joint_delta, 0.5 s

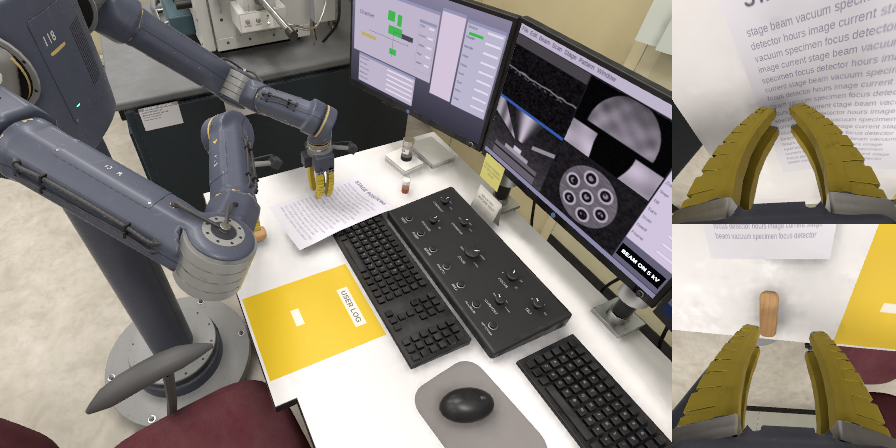R joints 70 30 -97 128 -148 106 45, 385 -90 865, 0 1 -100, 36 -93 0, 62. L joints 40 19 -53 90 87 -126 -66, 568 110 765, 0 0 -100, 34 -94 0, 16. Camera 565 -848 1616, 3 69 -72, 100 -5 0

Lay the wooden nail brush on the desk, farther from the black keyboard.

R509507505503512504492499 L500500500499499500499499
